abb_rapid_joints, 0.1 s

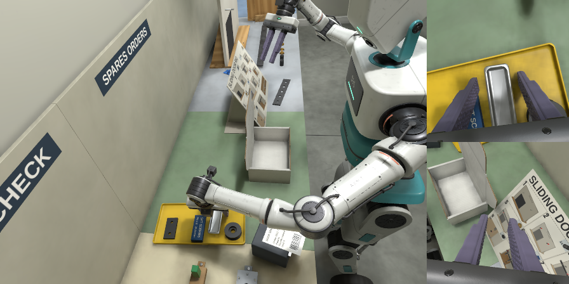R joints 57 68 -14 116 -73 97 -10, 418 -265 323, 35 52 -78, 83 -56 0, 34. L joints 71 40 -71 59 -88 83 -74, 579 279 23, 0 -31 -95, -100 -1 0, 64. Torso joints 387. Base. Camera 372 793 891, 22 -69 -69, -97 -18 -14
T_ROB_R: MoveAbsJ [56.7,68.4,-14.4,115.7,-72.7,96.8,-9.6], vmax, fine, tool0;
T_ROB_R: g_MoveTo 33.7;
T_ROB_L: MoveAbsJ [70.8,40.5,-71.2,59.5,-88.1,82.7,-74.0], vmax, fine, tool0;
T_ROB_L: g_MoveTo 64.1;
Set_torso [387.1];
Set_base [0.0,0.0,0.0];

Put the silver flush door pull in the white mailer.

T_ROB_L: MoveAbsJ [70.5,40.4,-71.2,59.4,-88.2,82.4,-74.1], vmax, fine, tool0;
